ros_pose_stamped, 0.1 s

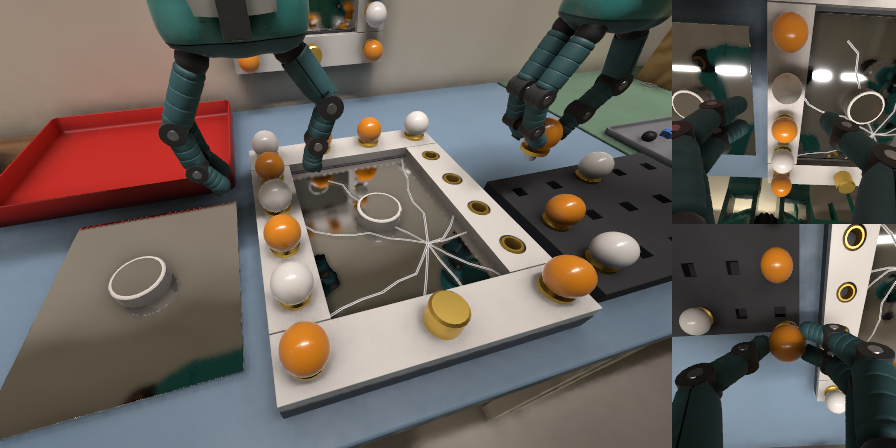R 426 -276 100, 0 1 -100, -11 99 1, 23, tips 0 -19 144, 12 21 146, -12 21 146. L 405 14 101, 0 0 -100, 10 -99 0, 64, tips 0 41 146, 12 -40 147, -12 -40 147. Base. Head -9 46. Camera 187 -13 241, 69 -11 -72, -16 -99 0
right_pose: {position: {x: 0.4263, y: -0.2761, z: 0.0997}, orientation: {x: 0.056, y: -0.998, z: -0.007, w: 0.002}}
right_gripper: {position: 0.0235}
right_thumb: {thumb_x: 0.0000, thumb_y: -0.0194, thumb_z: 0.1440}
right_index: {index_x: 0.0115, index_y: 0.0210, index_z: 0.1456}
right_middle: {middle_x: -0.0115, middle_y: 0.0215, middle_z: 0.1461}
left_pose: {position: {x: 0.4052, y: 0.0140, z: 0.1009}, orientation: {x: 0.999, y: 0.052, z: -0.001, w: 0.000}}
left_gripper: {position: 0.0636}
left_thumb: {thumb_x: 0.0000, thumb_y: 0.0409, thumb_z: 0.1458}
left_index: {index_x: 0.0115, index_y: -0.0398, index_z: 0.1466}
left_middle: {middle_x: -0.0115, middle_y: -0.0398, middle_z: 0.1466}
base: {forward: 0.0000, left: 0.0000, turn_left: 0.000}
head: {pan: -0.160, tilt: 0.799}

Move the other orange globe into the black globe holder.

right_pose: {position: {x: 0.4198, y: -0.2842, z: 0.0917}, orientation: {x: 0.056, y: -0.998, z: -0.008, w: 0.004}}
right_gripper: {position: 0.0088}
right_thumb: {thumb_x: 0.0000, thumb_y: 0.0090, thumb_z: 0.1304}
right_index: {index_x: 0.0115, index_y: -0.0015, index_z: 0.1368}
right_middle: {middle_x: -0.0115, middle_y: -0.0033, middle_z: 0.1363}
left_pose: {position: {x: 0.4055, y: 0.0141, z: 0.1007}, orientation: {x: 0.999, y: 0.052, z: -0.001, w: 0.000}}
left_gripper: {position: 0.0642}
left_thumb: {thumb_x: 0.0000, thumb_y: 0.0406, thumb_z: 0.1458}
left_index: {index_x: 0.0115, index_y: -0.0401, index_z: 0.1467}
left_middle: {middle_x: -0.0115, middle_y: -0.0401, middle_z: 0.1467}
base: {forward: -0.0001, left: -0.0001, turn_left: 0.000}
